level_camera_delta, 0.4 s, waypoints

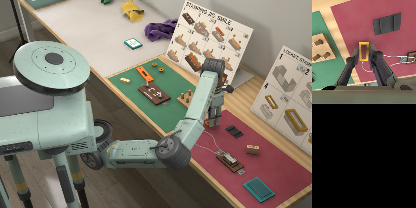R 159 1154 1349, 0 100 0, 35 0 -94, 25. Base. Camera 1199, -4 62 78, 100 6 0

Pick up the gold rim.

R518477418500564500488 B500500500
